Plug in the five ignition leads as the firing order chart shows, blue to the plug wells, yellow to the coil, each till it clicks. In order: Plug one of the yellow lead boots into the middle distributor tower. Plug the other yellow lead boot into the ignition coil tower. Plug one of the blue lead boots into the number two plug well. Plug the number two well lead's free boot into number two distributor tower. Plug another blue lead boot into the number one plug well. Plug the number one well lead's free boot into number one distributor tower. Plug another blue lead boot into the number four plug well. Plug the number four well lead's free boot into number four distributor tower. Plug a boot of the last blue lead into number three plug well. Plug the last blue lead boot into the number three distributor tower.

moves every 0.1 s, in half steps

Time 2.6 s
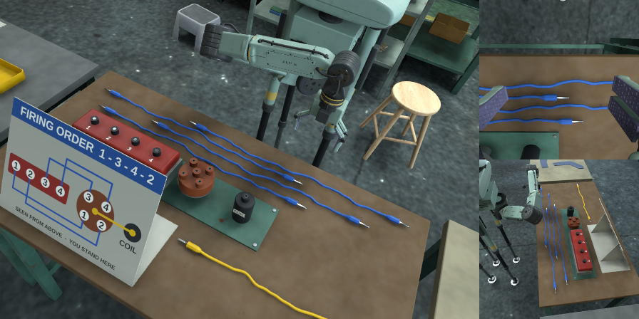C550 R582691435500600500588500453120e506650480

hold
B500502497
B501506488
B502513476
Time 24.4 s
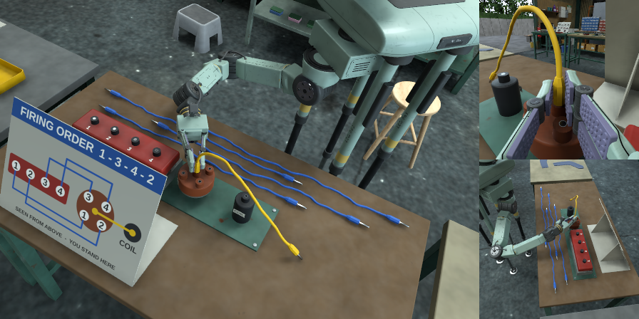C550 R497693405518508402402499482015e520713545

hold
hold
R498498511
R495494528
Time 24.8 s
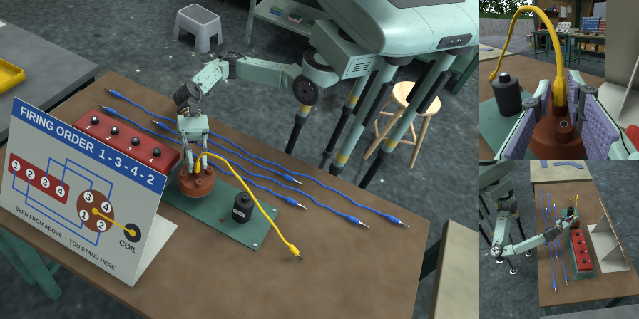C550 R497693405518508402402499482023e521713545

R493482542
R492464547
R492450547500498500509
R492444547
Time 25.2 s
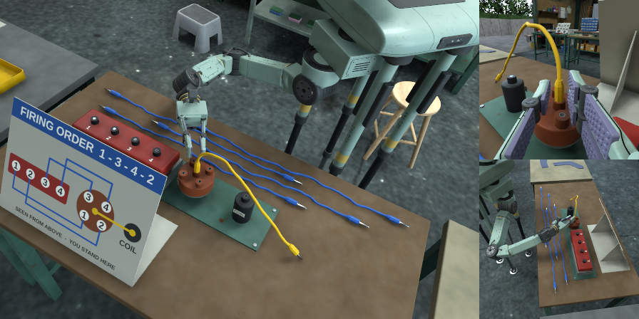C550 R496687413518508402402499482023e524712550

R494456536
R496478518
hold
hold
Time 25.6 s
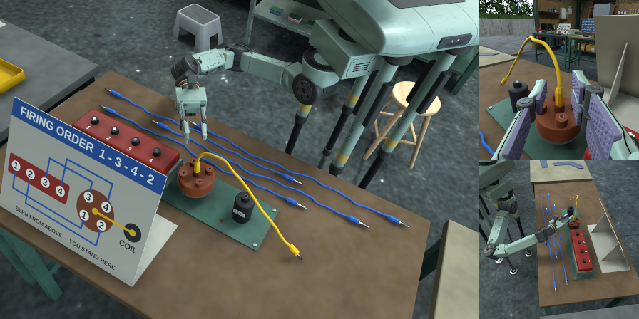C550 R495680419518508402402499482032e525709552

R500500500
hold
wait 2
B500497500
B499492500
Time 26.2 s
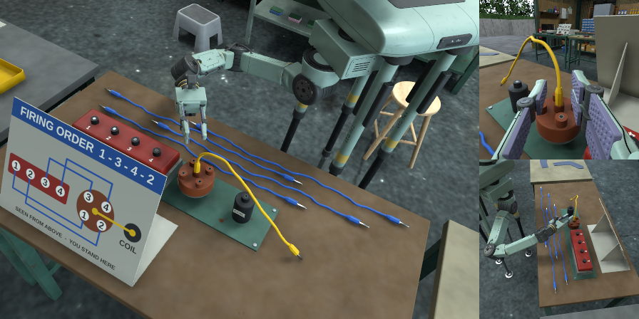C550 R494680420518508402402499481032e525710552

B498486499
B497481499
B496475499
B495471499
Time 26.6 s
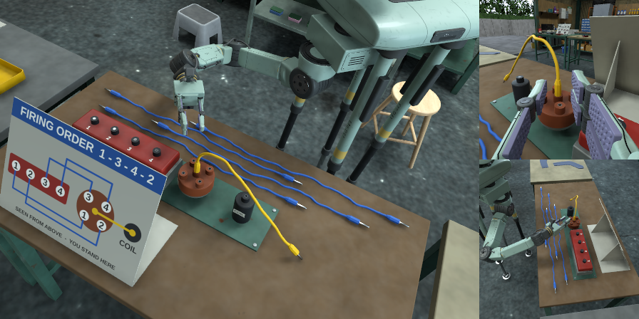C550 R492680429518508402402499482032e523710560

B495467498
B495464498
B494460498
B494458498
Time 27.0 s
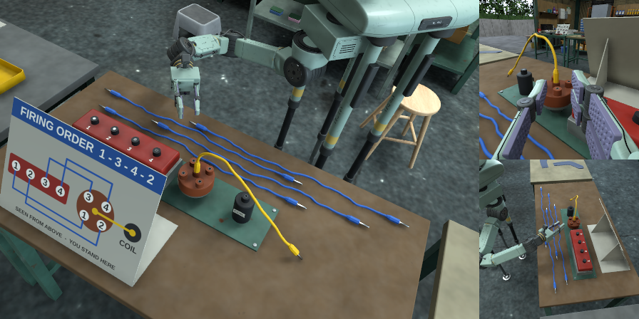C550 R488680443518508402402499482032e520710575

B493456498
B493456498
B493456498
B494456498
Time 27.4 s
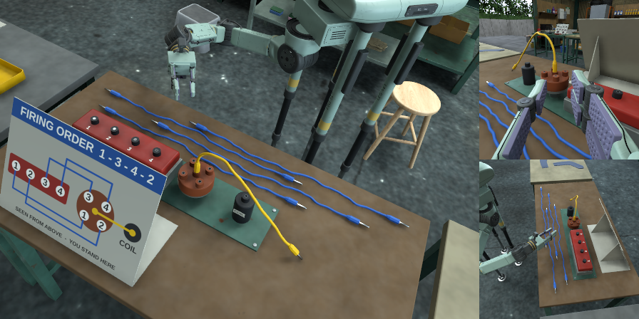C550 R483680464517508402401499483032e516710594

B494458498
B494460498
B494464498
B495467498
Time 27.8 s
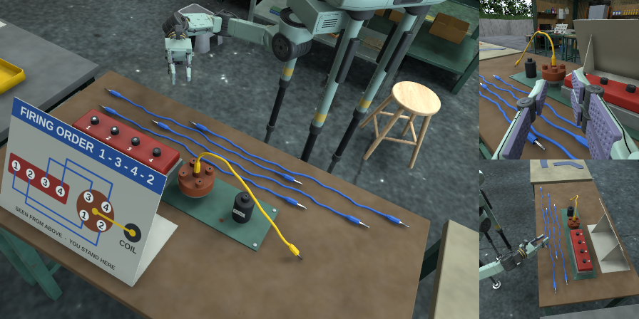C550 R479680481516507402401499483032e513710611

B496472499
B497477499
B497482499
B498487499
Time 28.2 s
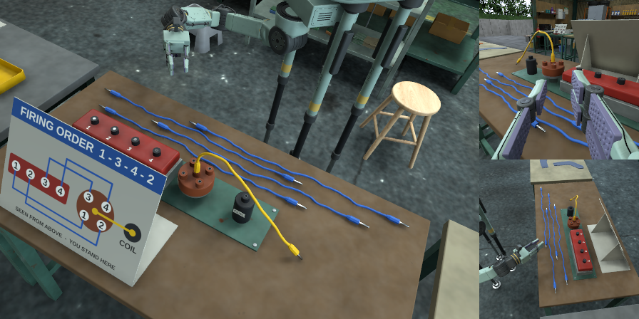C550 R477680490516507402401499484032e510710621

B499493500
hold
hold
hold
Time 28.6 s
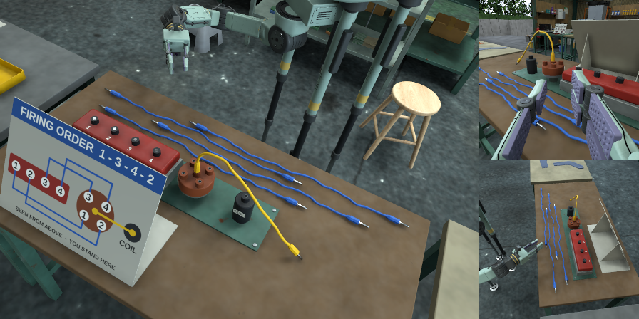C550 R476680491516508402401499484032e510710623

hold
R510496486508500494500
R524490468520498486500
R546484443529496475500
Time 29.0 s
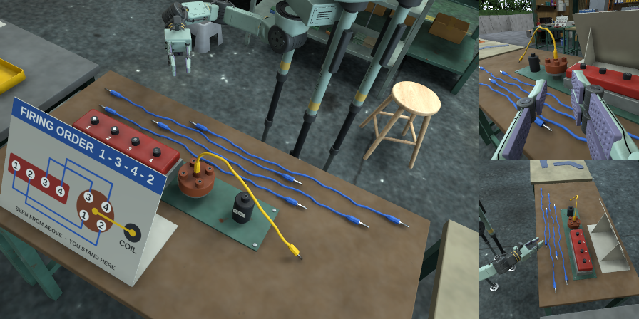C550 R480679487518515403402507483032e508703623

R560480426532496465500
R570484416527494459500
R575486412519492455500
R574494414511492453500
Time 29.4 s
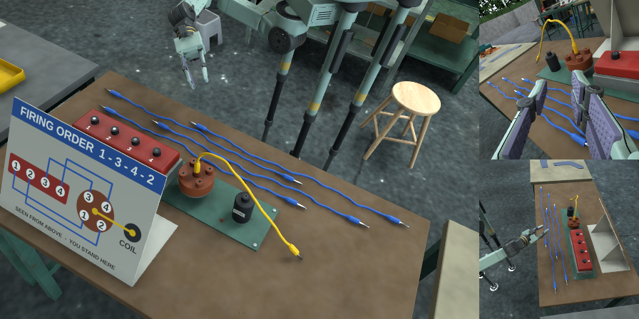C550 R494676469529525408410539482032e498680614

R574498414505494452500
R576504414503496452500
R574508418500502456500
R573512416501508460500
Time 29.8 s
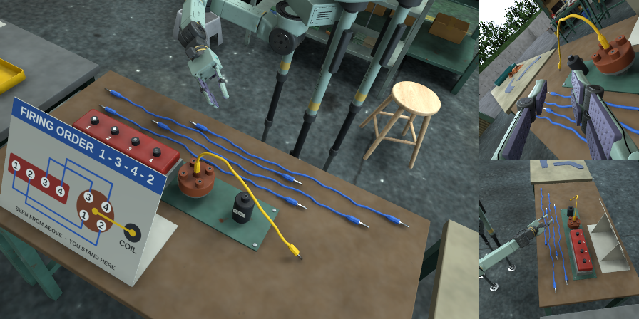C550 R508676454537518409425564482032e490677599

R574516414499512464500
R572522415495516469500
R571526418492520474500
R573526416491524480500
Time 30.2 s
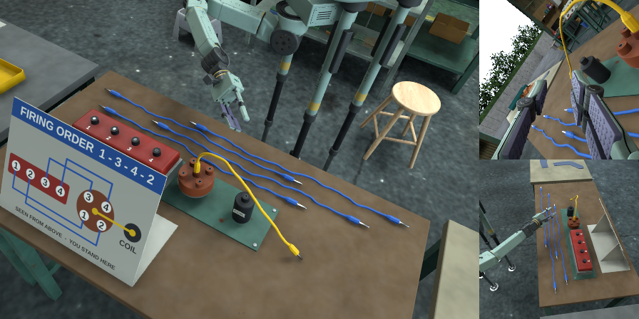C550 R524681436531508405440579487032e485669582

R573528419490528485500e490456372
R573532419492530489500e497460357
R572536422494530492500e512464340
R574534421500532497500e529464330
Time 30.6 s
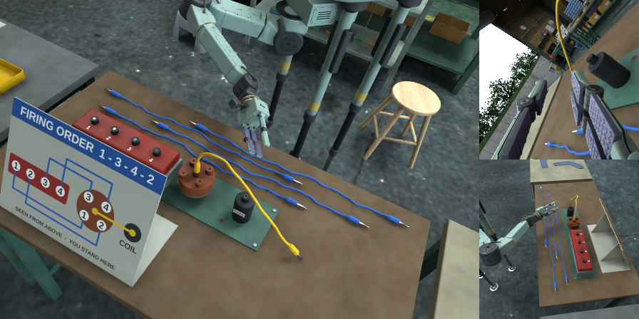C550 R541687417510500401446584494032e484661553

R574532421504532499500
R573532419510534500500e552508331
R574534418514534500500e567516335
R573534419520536501500
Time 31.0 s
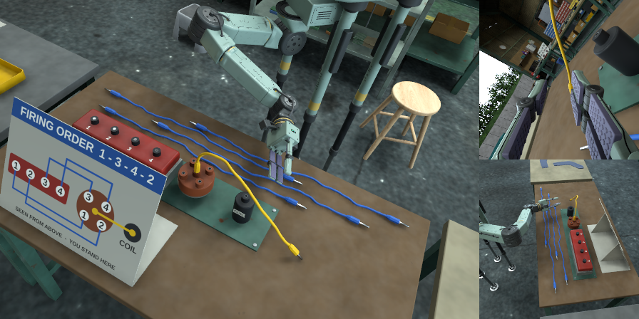C550 R554693402490506401447584510032e495661519

R571530418524536503500
R568528413530538504500
R561530410534538503500
R546528413538540502500e635510397
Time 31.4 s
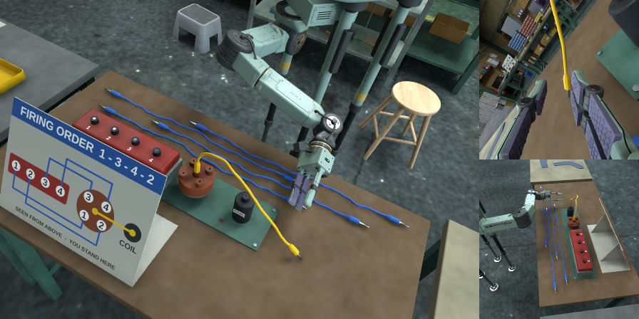C550 R569699382462526411453577543032e519662491

R531526416541538503500e637516413
R514526426538536502500e626522433
R499528440536532502500
R488524459528524502500
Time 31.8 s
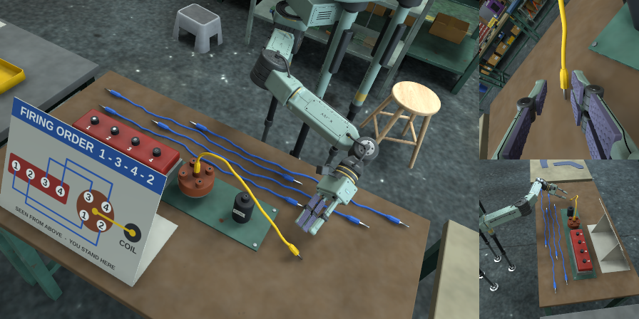C550 R572703369443543430465564568032e545666477

R487518475522516499500
R491512487512508499500
hold
R497504500501500502500
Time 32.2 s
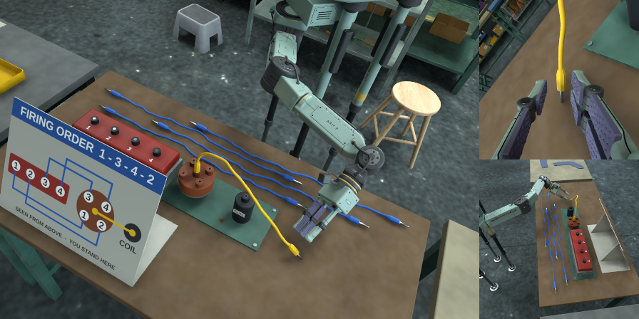C550 R570705365438550439470557577032e553668474

hold
hold
R495506496501498502500
R493512493502498503500
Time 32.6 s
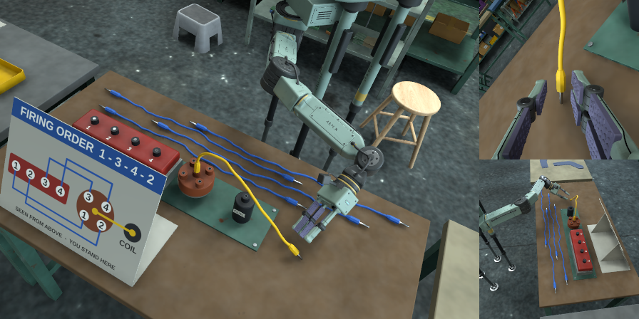C550 R569706365438550439469556577032e553669474

R489516491503498505500
R490516490502498506500
R481518484502498506500
R477522477502498503500
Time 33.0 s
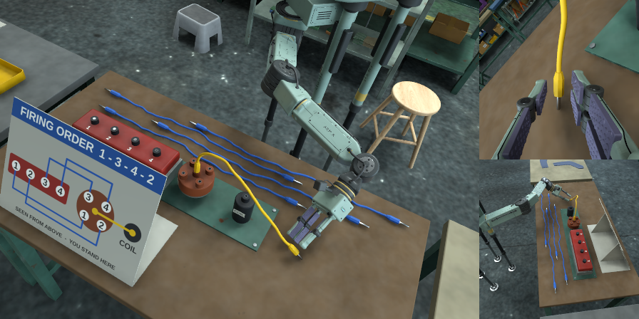C550 R567709363437548439466553578032e554671473

R476520480
R484514484
R489506491
R495504493
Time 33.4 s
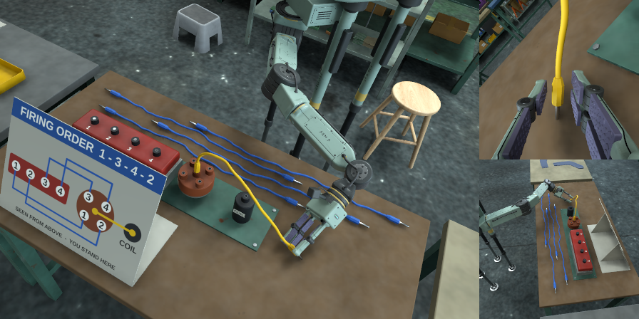C550 R563712359437548440466552578032e555674473

hold
hold
hold
R498500501500500500468
hold
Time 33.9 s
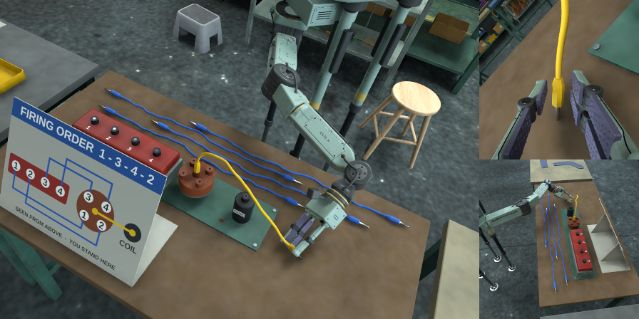C550 R563713359437548440466552578028e555674473

hold
hold
hold
hold
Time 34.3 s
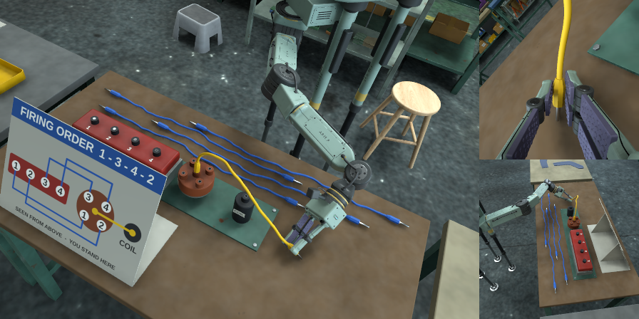C550 R563713359437548440466553578015e555674473

hold
hold
hold
hold
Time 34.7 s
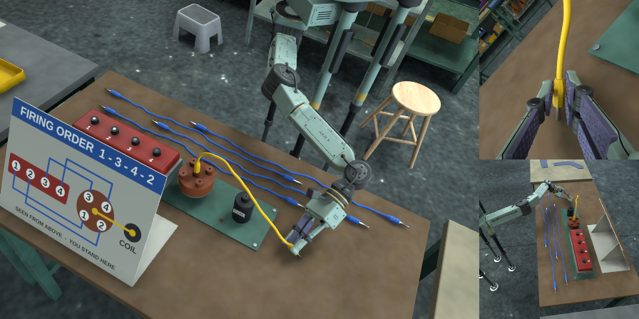C550 R563713359437548440466553578015e555674473

R502484503509504496500
R505468511519506492500
R520456535531508485500
R530454562540510484500
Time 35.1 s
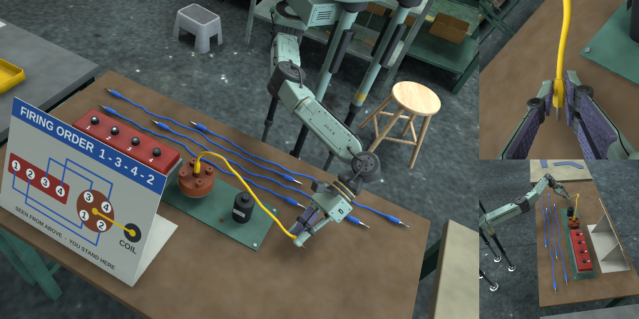C550 R564707362438559449472544585014e559671473

R535454583544504486500e509452509
R531460593542494490500e477448516
R512456597536482492500
R493454593529470492500
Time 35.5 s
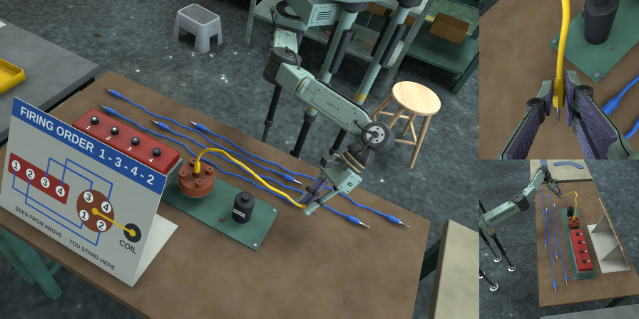C550 R570697383446576465467519593014e553661476

R469452581517460496500
R455454568505454497500
R445456554492452503500
R441460542484454509500e379494581
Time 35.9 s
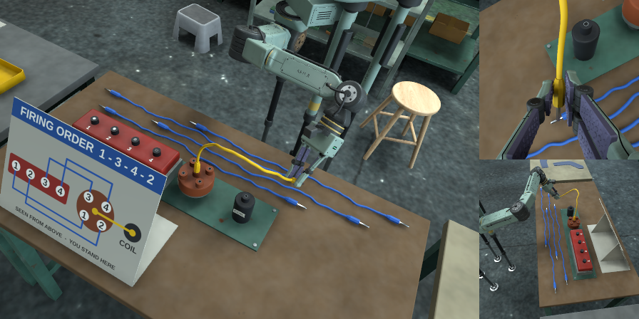C550 R561687396459576449439519577014e527654489

R440464530474462516500e393510578
R439464518466472521500e412514572
R441466503462484527500e440504560
R441468490463496531500e466498539
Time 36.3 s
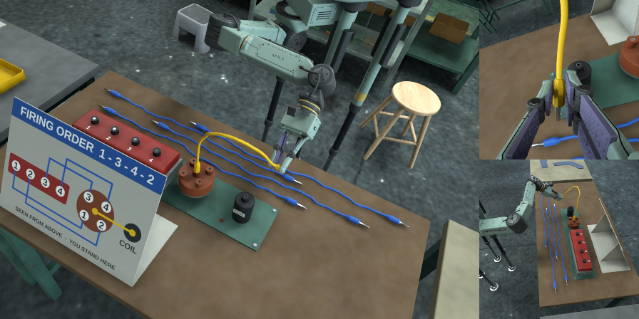C550 R548680398459555427423523560014e508655504

R445478475468510535500e493514500
R446484462472520540500e515520472
R452494456479526539500
R456502455483530542500
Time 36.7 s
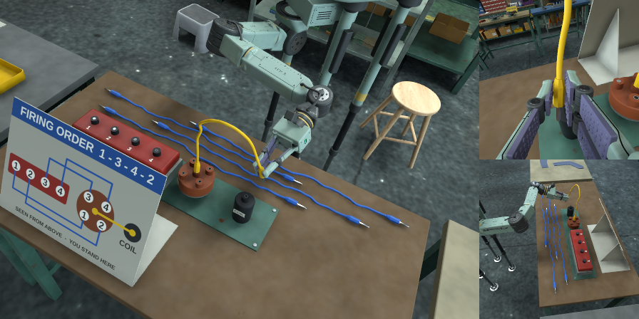C550 R538677392441530425426515565014e510658501

R466508463488528538500
R475514471491524536500
R484514484495520528500
R490512493498514521500
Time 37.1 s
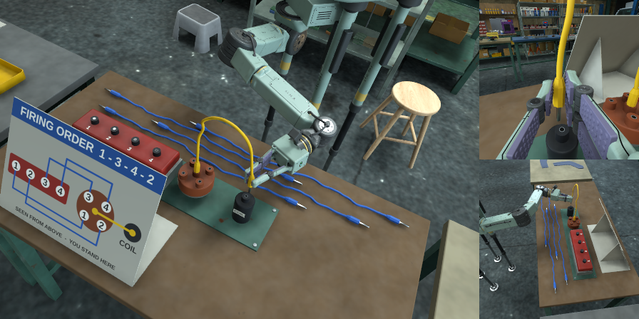C550 R533680385423507437437502577014e520660491

hold
R499502498500502503500
hold
hold
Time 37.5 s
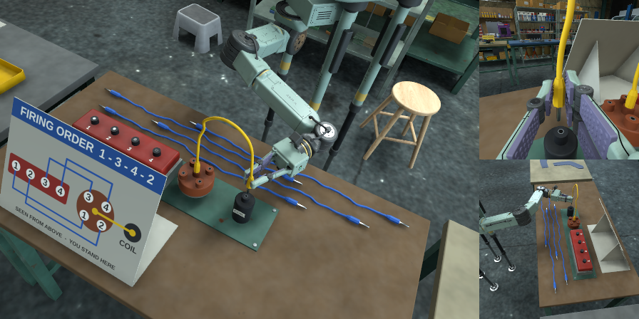C550 R532680385422504438438500578014e522660490

hold
hold
R498512504502500499500
R496524505503500498500
R496528505
